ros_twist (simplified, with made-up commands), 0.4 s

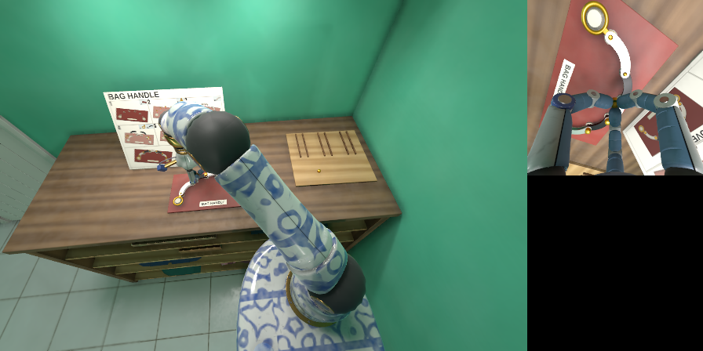R 478 345 66, 0 0 -100, 100 0 0, 8, tips 0 -12 133, 10 6 132, -11 6 132. Base. Head -6 56. Camera 11 144 711, 56 -6 -82, -10 -99 0

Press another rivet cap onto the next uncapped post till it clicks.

twist: {linear: {x: 0.003, y: 0.070, z: -0.043}, angular: {x: 0.00, y: 0.00, z: 0.00}}
gripper: {position: 0.000}
thumb: {thumb_x: 0.000, thumb_y: 0.000, thumb_z: 0.000}
index: {index_x: 0.000, index_y: 0.002, index_z: 0.003}
middle: {middle_x: -0.002, middle_y: 0.000, middle_z: 0.002}
cmd_vel: {linear: {x: 0.000, y: 0.000}, angular: {z: 0.000}}
head: {pan: 0.00, tilt: 0.00}
